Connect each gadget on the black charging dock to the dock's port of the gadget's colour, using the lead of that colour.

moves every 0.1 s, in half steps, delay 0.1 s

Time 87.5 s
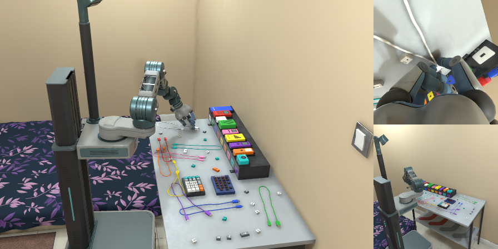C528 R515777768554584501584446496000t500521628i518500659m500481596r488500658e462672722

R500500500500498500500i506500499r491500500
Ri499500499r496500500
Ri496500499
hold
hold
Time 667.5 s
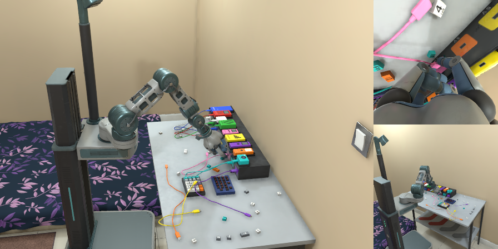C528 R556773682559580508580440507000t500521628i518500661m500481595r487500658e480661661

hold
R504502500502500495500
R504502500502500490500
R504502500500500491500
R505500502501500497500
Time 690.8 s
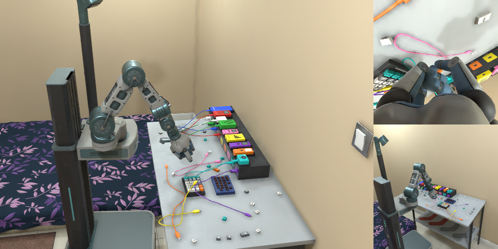C528 R514766661543588518582453533000t500521628i509500656m500481595r492500657e451647640

R584500541502500495500e547528521
R585500543502502495500
R583500544502502495500
R577504540502500495500
R568508535502500495500
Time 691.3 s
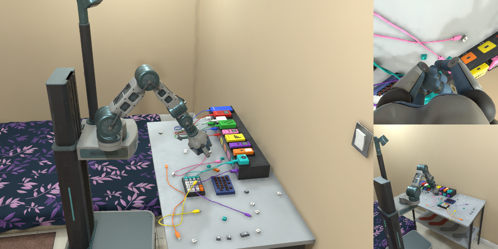C528 R537766673547586519580449532000t500521628i509500656m500481595r492500657e465654646

R551508525
R537508518
R519504509501500497500
hold
hold
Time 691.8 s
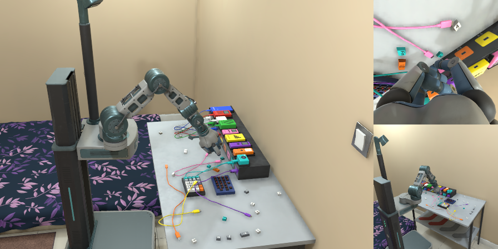C528 R547768678548585520579448531000t500521628i509500656m500481595r492500657e471658648

hold
Ri509500501r492500501
Rr492500501
Ri510500501r491500501
Rr493500501
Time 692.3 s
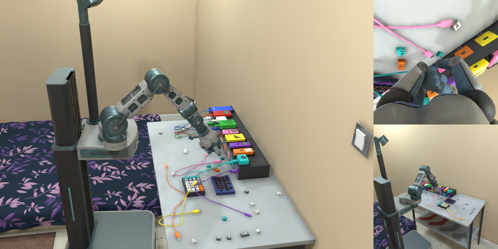C528 R547768678549585520579447531000t500521628i515500657m500481595r486500657e471658648

Rr495500500
hold
Ri501500500
hold
hold
R497518497499506498500
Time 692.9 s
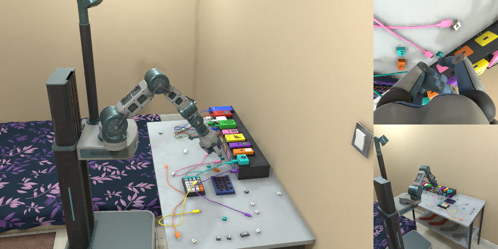C528 R547768678549585520579447531000t500521628i520500657m500481595r480500657e471658648

R494536496499510498500
R494540496500508500500
R496532495500506500500
R497526497
R500520500
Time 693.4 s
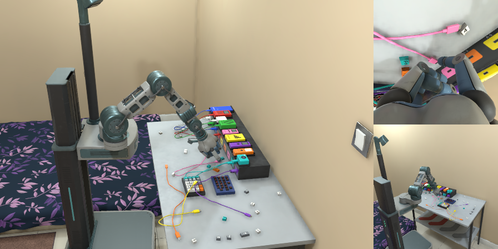C528 R546776677550585517580447526000t500521628i520500657m500481595r480500657e474662651

hold
hold
hold
R500500500
hold
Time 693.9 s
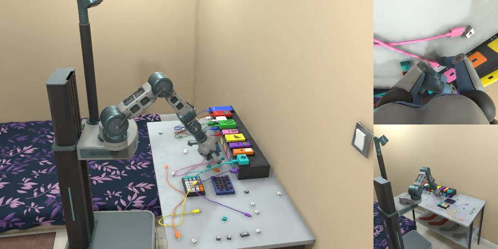C528 R546778677551585517580447526000t500521628i520500657m500481595r480500657e475663651

hold
R498500501
Re496506500
hold
R499500498
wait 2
R500500500
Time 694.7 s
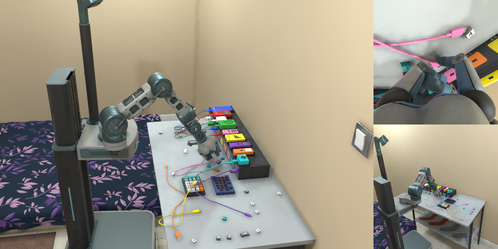C528 R546778677551585517580447526000t500521628i520500657m500481595r480500657e474664651

Ri484500493r515500495
Ri481500491r519500491
Ri482500490r518500490
Ri483500489r517500489
Ri483500488r517500488
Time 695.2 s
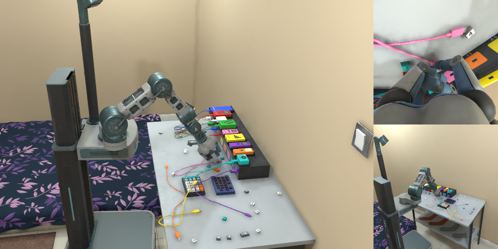C528 R546778677551585517580447526000t500521628i509500653m500481595r491500653e474664651

hold
hold
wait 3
R502490504500498500500
R504478509500496500500
R508478514500492500500
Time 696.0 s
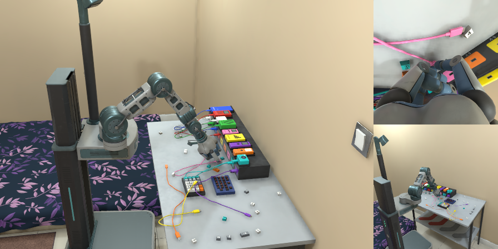C528 R546776678550585517580447527000t500521628i509500653m500481595r491500653e473662651

R511486519500490500500
R508494514
hold
hold
hold
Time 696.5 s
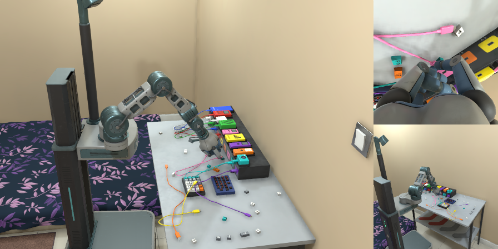C528 R548774680549585519579447531000t500521628i509500653m500481595r491500653e474662651

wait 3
R508500507500498500500
R516500517
R521500521498496501500
R520500520
R516500515499498498500
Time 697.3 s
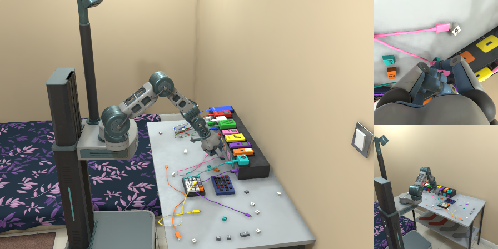C528 R551774683549585520578447533000t500521628i509500653m500481595r491500653e477663653

R512502508
R504506500
R500508496
hold
R499500498
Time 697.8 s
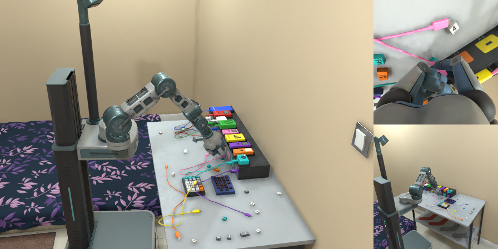C528 R553775684549585520578447533000t500521628i509500653m500481595r491500653e478665654

hold
hold
R500500500i503500499r497500499
Ri508500500r492500500
Ri508500500
Ri510500501r490500501
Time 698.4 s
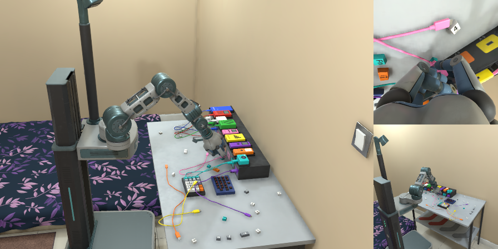C528 R553775684549585520578447533000t500521628i512500652m500481595r487500652e478665654

Ri508500504r492500503
Ri505500505r496500504
Ri501500503r499500503
Ri500500502r501500502
Rr501500501
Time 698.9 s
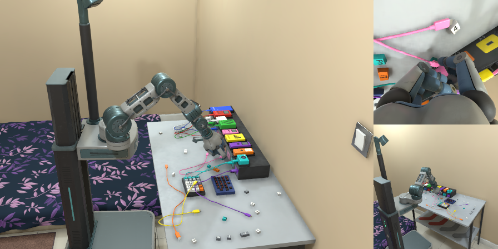C528 R553775684549585520578447533000t500521628i520500656m500481595r479500657e478664654

Ri500500501
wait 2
R497504497500494500500
R493508494500488500500
R492510493501486502500
R494508492501488502500
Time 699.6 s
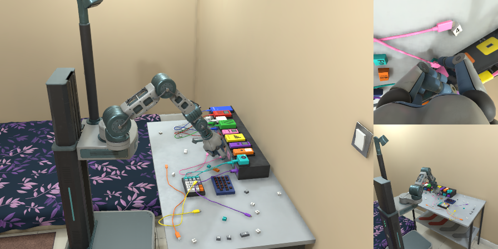C528 R552776684548585523576447538000t500521628i520500657m500481595r480500657e478665652

R496504495
R497502499
hold
hold
Ri492500500r508500500
hold
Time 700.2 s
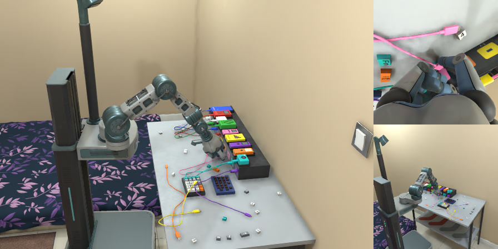C528 R551777683547585525575447541000t500521628i520500657m500481595r480500657e479665650

Ri492500500r508500500
Ri491500500r509500500
hold
hold
Ri488500496r513500496
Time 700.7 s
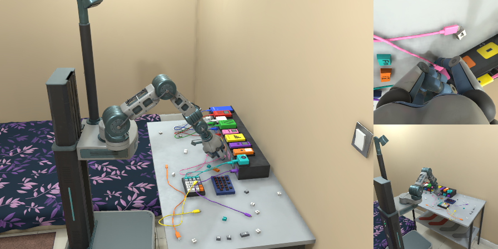C528 R551777683547585525575447540000t500521628i515500661m500481595r485500661e478665650

R500502500500498500500i483500493r517500493
Ri481500490r518500492
R500502500500500500500
hold
Ri494500496
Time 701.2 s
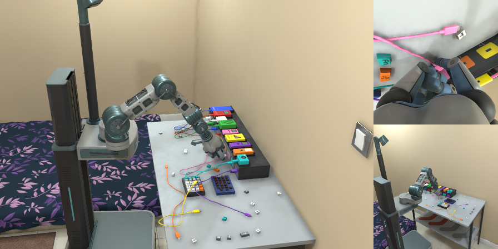C528 R551777683547585525574447541000t500521628i514500661m500481595r485500661e478665650

hold
R497494499i492500495
R495486498500502500500i487500494
R495482498498512501500i485500493r513500494
R495484498499522503500
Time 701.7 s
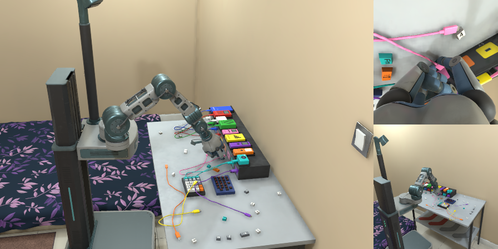C528 R550775682547585524575447540000t500521628i519500661m500481595r489500660e477663651

R495488498499528503500
R494488496499528503500e482494519
R494490496499526503500
R496490495499522503500
R497496497498514501500
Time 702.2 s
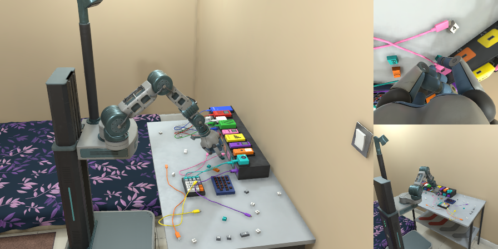C528 R549772681549586513584449521000t500521628i518500661m500481595r488500661e473661655

hold
hold
hold
hold
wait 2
Ri485500493r499500498
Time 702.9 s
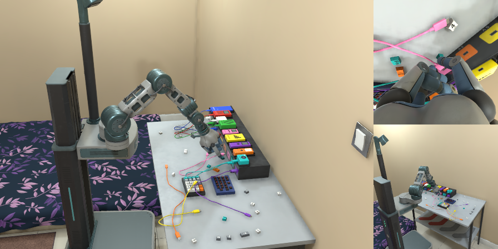C528 R548772681550586510584449518000t500521628i518500661m500481595r488500661e473661656

Ri484500492r496500499
Rr494500500
Ri488500494r502500498
Ri492500496r508500496
hold
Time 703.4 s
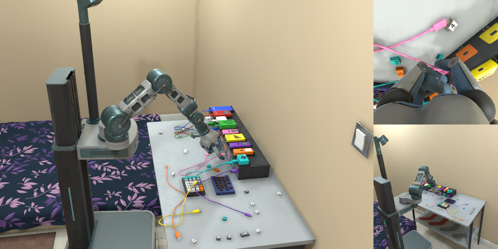C528 R548772681550586510584449518000t500521628i509500657m500481595r478500662e473661656

hold
hold
hold
Ri497500499r510500495
Ri495500498
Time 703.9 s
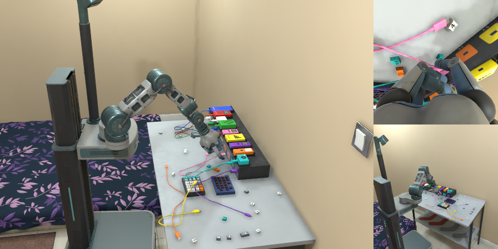C528 R548772681550586510584449518000t500521628i510500657m500481595r479500661e473661656

Ri493500497r510500495
Ri489500494
Ri485500491
Ri483500490
hold
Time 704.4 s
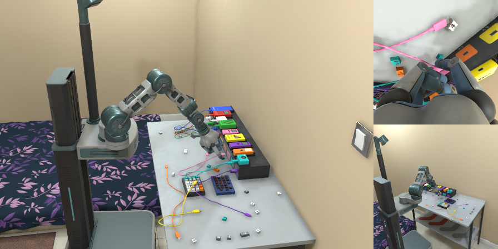C528 R548772681550586510584449518000t500521628i509500657m500481595r479500660e473661656

hold
hold
R507504506491504504500
R514508511483506506500
R517510514478508505500
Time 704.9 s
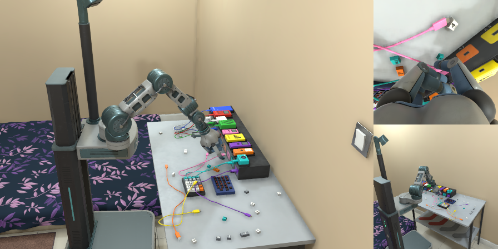C528 R550772682548588504586452519000t500521628i507500656m500481595r477500661e475662659

R513508509480508505500
R507502506488504503500
hold
R500500500497500499500
R500500500
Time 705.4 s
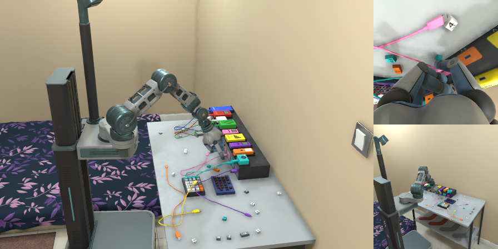C528 R552773683546589494588456521000t500521628i507500656m500481595r477500661e478664665

hold
hold
R503502501495500498500
R506502504490500498500
R509502505492500497500
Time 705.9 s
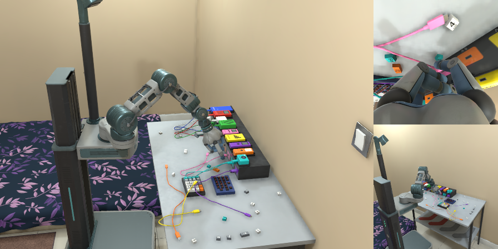C528 R552774683547588490587456522000t500521628i507500656m500481595r477500661e478665667

R510500502
R510498502
R510498502
R510500502
Ri502500501
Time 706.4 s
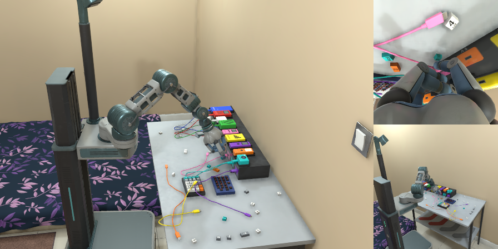C528 R553774683547588489587456523000t500521628i506500655m500481595r476500661e479665668

Ri503500502
Ri504500503
hold
Ri495500498
Ri489500494r508500496
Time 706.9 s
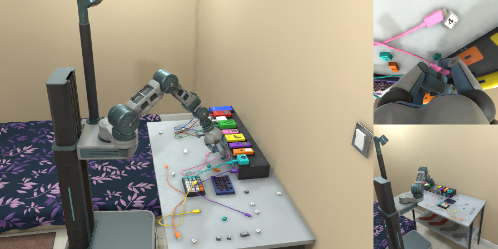C528 R554774684547587489587456523000t500521628i513500659m500481595r482500659e479666668

Rr510500498
Ri487500492
Ri485500492
Ri484500491
Ri484500492
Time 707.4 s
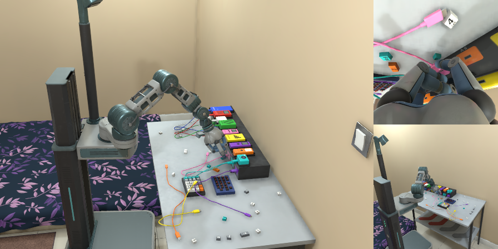C528 R554774684547587489587456523000t500521628i509500657m500481595r479500662e479666668

hold
hold
hold
hold
hold
R495498498
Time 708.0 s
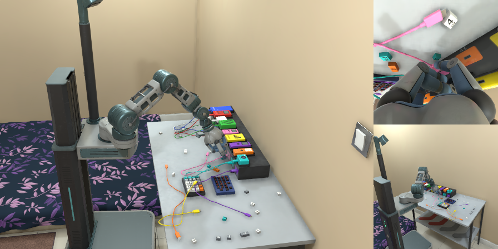C528 R554774684548587489587456523000t500521628i507500656m500481595r478500663e479666668

R488500497503500501500
R482500495511494500500
R481500491523486498500
R482500490530482499500
R485500491529484500500
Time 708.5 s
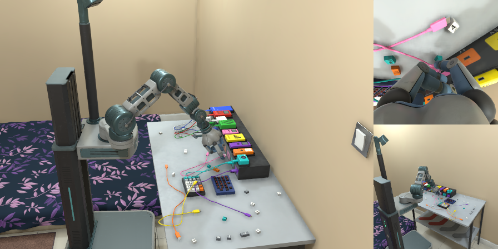C528 R550774683548587505584452523000t500521628i507500656m500481595r477500663e476662660

R491500495518490501500
hold
hold
hold
hold
hold
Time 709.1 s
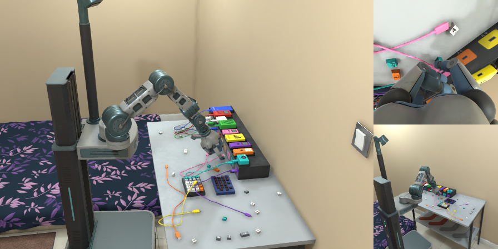C528 R549774682548587514584450523000t500521628i507500656m500481595r477500663e475662655

hold
R505502511488492503500
R513504523478484505500
R516506526475482507500
R513506518478486505500
R507508506487492501500
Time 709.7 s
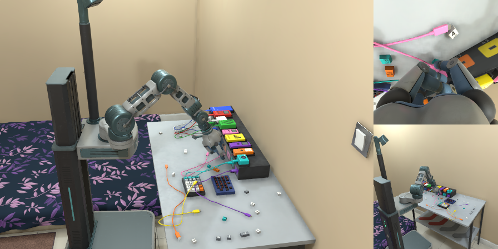C528 R551775686543590506582458538000t500521628i507500656m500481595r477500663e479663662

R502510499
R500506496
hold
hold
hold
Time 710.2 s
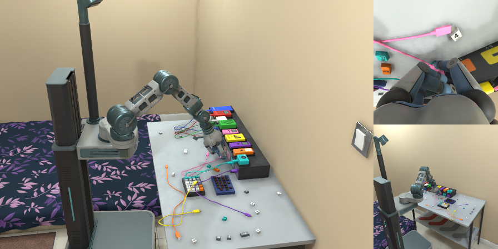C528 R552776686543590504581459542000t500521628i507500656m500481595r477500663e480664662

Ri509500500r494500499
Rr491500500
hold
Ri508500500r492500499
Ri511500501r498500498
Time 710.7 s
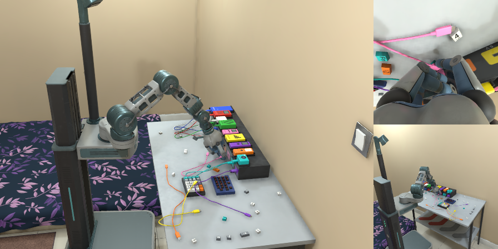C528 R552776686543590504581460542000t500521628i515500656m500481595r470500663e480664662

Rr502500498
Rr507500497
Ri502500501r507500497
Rr505500497
hold
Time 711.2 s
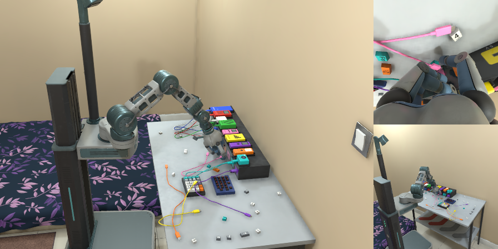C528 R552776686543590504581459542000t500521628i524500657m500481595r474500659e480664662

Rr501500499
hold
R500500500502498499500
R499504494513492494500
R498506486524486489500e485506447
R495506480529482487500
